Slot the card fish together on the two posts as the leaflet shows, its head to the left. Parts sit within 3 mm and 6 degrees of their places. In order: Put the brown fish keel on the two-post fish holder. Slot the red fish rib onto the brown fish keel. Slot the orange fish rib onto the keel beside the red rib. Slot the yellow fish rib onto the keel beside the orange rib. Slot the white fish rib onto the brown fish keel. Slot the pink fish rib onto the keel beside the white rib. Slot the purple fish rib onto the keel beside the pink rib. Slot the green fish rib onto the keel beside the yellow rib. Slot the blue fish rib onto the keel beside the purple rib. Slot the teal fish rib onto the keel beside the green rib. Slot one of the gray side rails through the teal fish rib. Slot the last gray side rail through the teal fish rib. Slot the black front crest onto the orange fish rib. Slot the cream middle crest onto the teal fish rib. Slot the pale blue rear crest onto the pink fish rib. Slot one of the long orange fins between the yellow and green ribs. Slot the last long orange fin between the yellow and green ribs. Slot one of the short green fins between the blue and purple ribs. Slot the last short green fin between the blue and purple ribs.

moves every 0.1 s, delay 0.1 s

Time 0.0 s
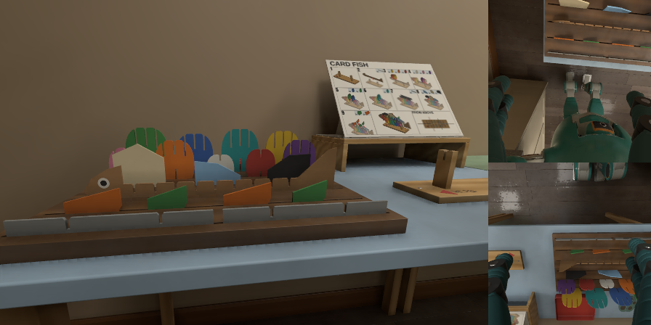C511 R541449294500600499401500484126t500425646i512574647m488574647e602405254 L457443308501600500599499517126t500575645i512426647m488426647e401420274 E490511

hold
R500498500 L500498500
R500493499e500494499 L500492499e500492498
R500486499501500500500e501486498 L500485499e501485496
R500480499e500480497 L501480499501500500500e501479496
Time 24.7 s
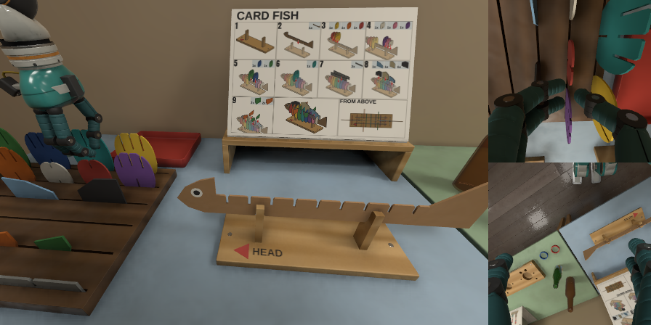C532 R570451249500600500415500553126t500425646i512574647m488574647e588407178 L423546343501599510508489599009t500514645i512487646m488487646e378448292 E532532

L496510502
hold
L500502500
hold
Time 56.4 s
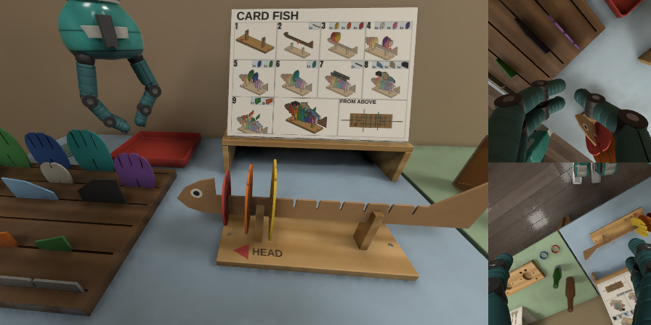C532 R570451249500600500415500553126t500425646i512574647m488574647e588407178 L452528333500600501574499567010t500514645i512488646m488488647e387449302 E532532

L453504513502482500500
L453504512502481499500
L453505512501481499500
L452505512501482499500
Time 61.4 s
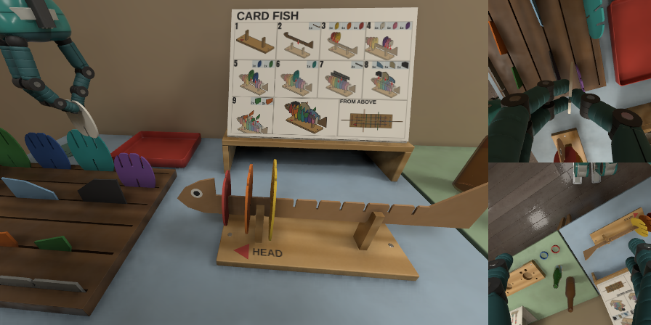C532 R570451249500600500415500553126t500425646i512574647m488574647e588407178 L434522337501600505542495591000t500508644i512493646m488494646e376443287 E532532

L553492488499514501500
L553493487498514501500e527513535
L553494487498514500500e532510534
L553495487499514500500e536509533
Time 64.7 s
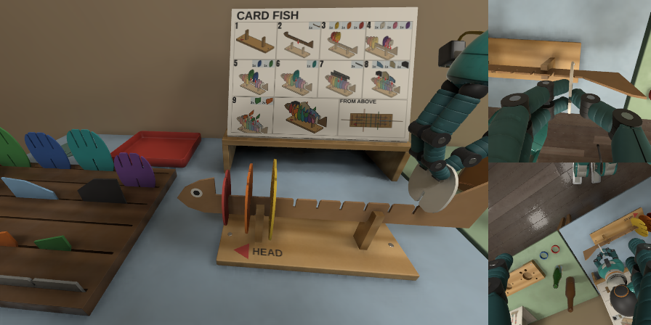C532 R570451249500600500415500553126t500425646i512574647m488574647e588407178 L564534305494600500599506492000t500508644i512493646m488494646e493470307 E532532

L500512500
L500513500m500511495
L500513500
L500512500
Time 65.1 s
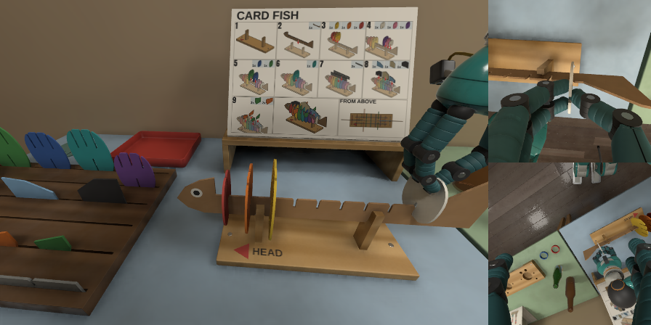C532 R570451249500600500415500553126t500425646i512574647m488574647e588407178 L564539305494600500599506492000t500508644i512493646m488494646e493473307 E532532

L500510500
L500508500
hold
hold
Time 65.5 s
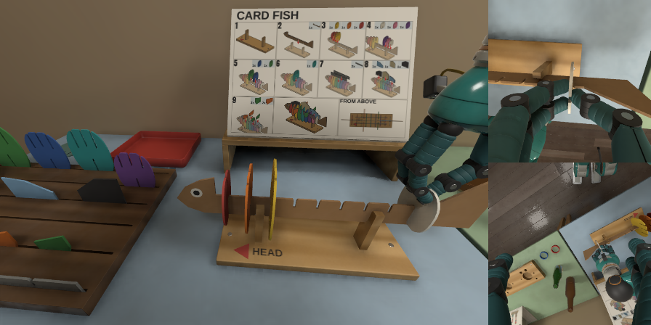C532 R570451249500600500415500553126t500425646i512574647m488574647e588407178 L564543305494600500599506492000t500508644i512493646m488494646e493476306 E532532

L500500500
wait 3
Lt500494497i500505498m500506497
Lt500499500i500501500m500501500
Lt500502500i500498500m500498500
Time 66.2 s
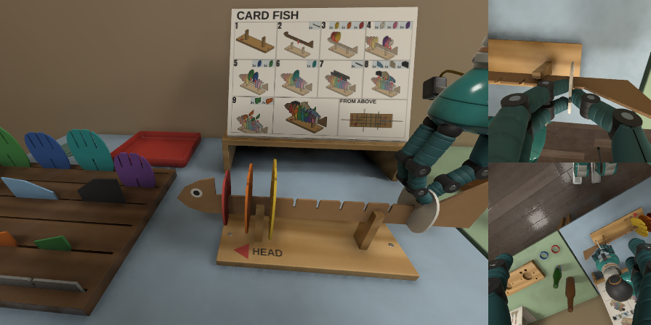C532 R570451249500600500415500553126t500425646i512574647m488574647e588407178 L564544305494600500599506492000t500509644i512493646m488493646e493476306 E532532

Lt500503500i500497500m500497500
Li500497500m500497500
Lt500502500i500498500m500498500
Li500497500m500497500
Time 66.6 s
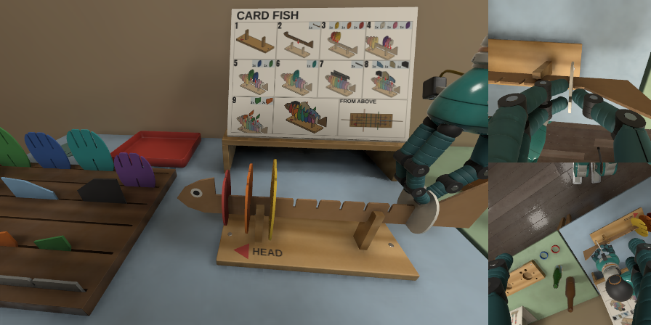C532 R570451249500600500415500553126t500425646i512574647m488574647e588407178 L564544305494600500599506492005t500512645i512490646m488490647e493476306 E532532

Lm500497500
Lt500501501
L500499500t500501501
L500498500
L500496500t500501500i500499500
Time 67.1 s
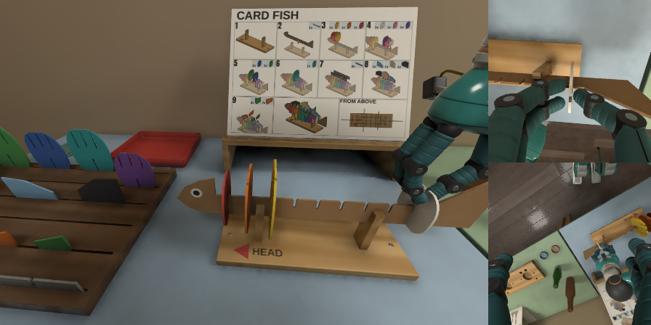C532 R570451249500600500415500553126t500425646i512574647m488574647e588407178 L564543305494600500599506492009t500513646i512488646m488487647e493475306 E532532

L500490500
L500481500
L494474501500499500500
L482471504500496500500
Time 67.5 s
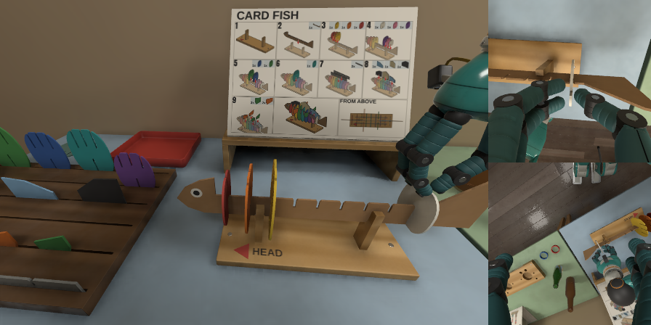C532 R570451249500600500415500553126t500425646i512574647m488574647e588407178 L564539305494600500599506492010t500514645i512487646m488487647e493473307 E532532

L468477508501493499500
L456489511501491499500
L449499512500490499500
L447501513499489499500
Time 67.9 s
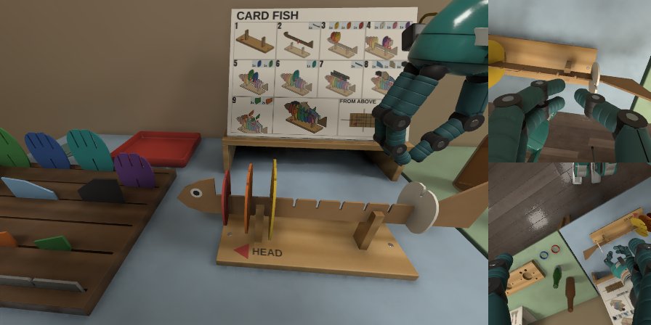C532 R570451249500600500415500553126t500425646i512574647m488574647e588407178 L548529309496600501600504503010t500514645i512487646m488487647e473467319 E532532

L447500513499489499500
L447500513500489499500
L447500513500489499500
L447500512500489500500e446493504
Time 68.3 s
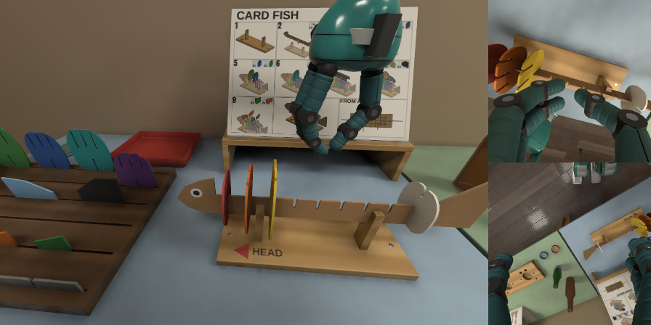C532 R570451249500600500415500553126t500425646i512574647m488574647e588407178 L525529315498600501598501520010t500514645i512487646m488487647e449466325 E532532

L448500512500489500500e446491500
L448500513500489499500
L448501513500489499500
L448500512500489499500
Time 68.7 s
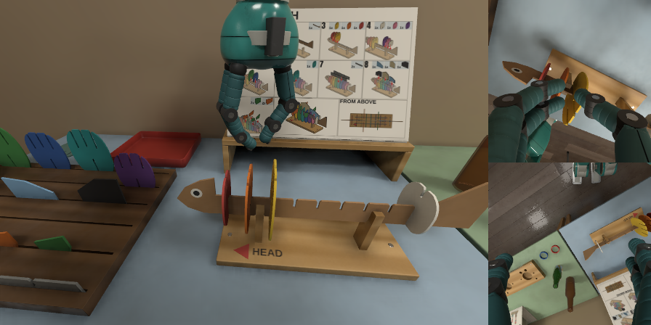C532 R570451249500600500415500553126t500425646i512574647m488574647e588407178 L504529320500600501594500534010t500514645i512487646m488487647e430464325 E532532

L448500512500489499500
L448501512500490499500
L448501512501490499500
L448501511501489499500
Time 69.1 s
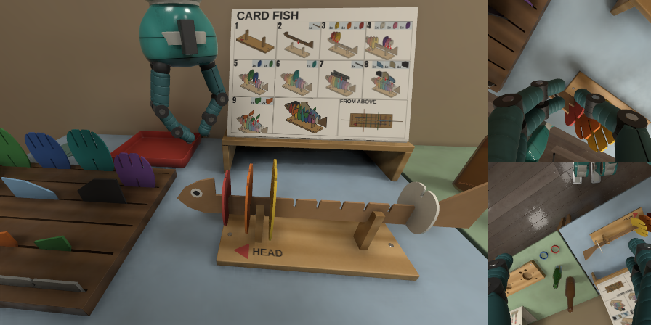C532 R570451249500600500415500553126t500425646i512574647m488574647e588407178 L481530326502600502587497549010t500514645i512487646m488487647e406460318 E532532

L448501511500489499500
L447501511500489499500
L447502511501489500500
L448502510501489500500
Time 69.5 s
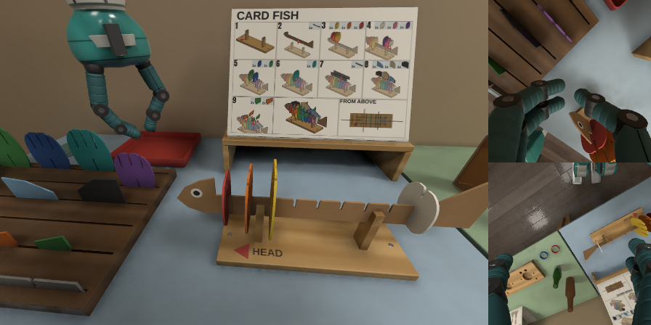C532 R570451249500600500415500553126t500425646i512574647m488574647e588407178 L458530331503600503577495563010t500514645i512487646m488487647e388453304 E532532

L448502511501489499500
L448503510501489499500
L447503510502489499500
L448503510502489499500
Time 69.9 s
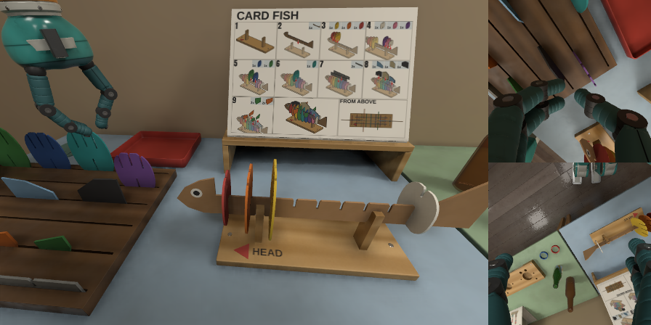C532 R570451249500600500415500553126t500425646i512574647m488574647e588407178 L434531336504600505565493575010t500514645i512487646m488487647e377445290 E532532

L448503509501489500500e490491477
L447504509501489500500e492493480
L447504510502489500500
L447504509501489500500
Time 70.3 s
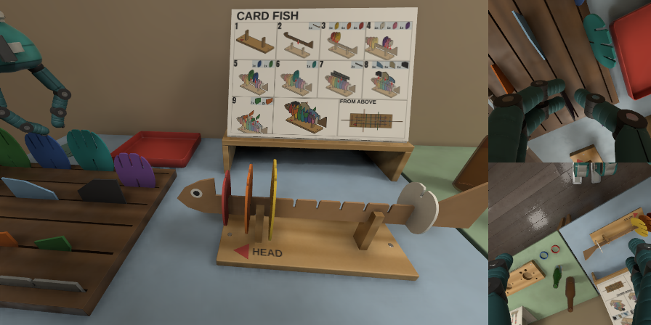C532 R570451249500600500415500553126t500425646i512574647m488574647e588407178 L411533340504600508552491585010t500514645i512487646m488487647e373440279 E532532

L448503509501489499500
L447503509502489500500
L447504509502489500500
L447504509502489500500
